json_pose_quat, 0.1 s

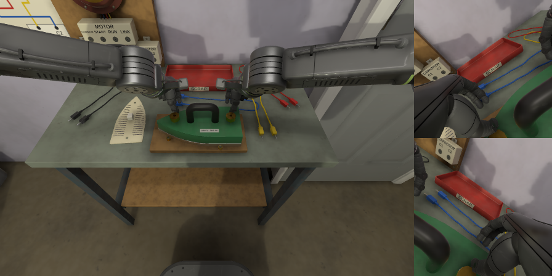R 538 -69 74, -1 18 -98, 100 1 -1, 27, tips 11 21 104, 20 61 106, 5 61 105, -9 34 55, -18 33 50. L 538 86 76, 0 -17 -99, -100 0 0, 27, tips 16 -21 104, 20 -61 105, 5 -61 105, -8 -34 55, -18 -33 50. Base. Head 0 52. Camera 130 -2 452, 61 0 -79, 0 -100 0
{"right": {"position": [0.538, -0.069, 0.074], "rotation": [0.065, -0.703, -0.706, -0.060], "gripper": 0.027, "thumb": [0.011, 0.021, 0.104], "index": [0.020, 0.061, 0.106], "middle": [0.005, 0.061, 0.105], "ring": [-0.009, 0.034, 0.055], "little": [-0.018, 0.033, 0.050]}, "left": {"position": [0.538, 0.086, 0.076], "rotation": [0.061, 0.705, -0.704, 0.059], "gripper": 0.027, "thumb": [0.016, -0.021, 0.104], "index": [0.020, -0.061, 0.105], "middle": [0.005, -0.061, 0.105], "ring": [-0.008, -0.034, 0.055], "little": [-0.018, -0.033, 0.050]}, "base": [0.000, 0.000, 0.000], "head": [-0.001, 0.909]}

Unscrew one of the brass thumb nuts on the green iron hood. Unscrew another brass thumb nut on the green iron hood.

{"right": {"position": [0.524, -0.054, 0.076], "rotation": [0.063, -0.703, -0.706, -0.060], "gripper": 0.025, "thumb": [0.015, 0.023, 0.104], "index": [0.020, 0.061, 0.105], "little": [-0.018, 0.033, 0.049]}, "left": {"position": [0.523, 0.100, 0.076], "rotation": [0.060, 0.704, -0.705, 0.061], "gripper": 0.024, "thumb": [0.011, -0.024, 0.104]}, "base": [0.000, 0.000, 0.001], "head": [-0.004, 0.907]}
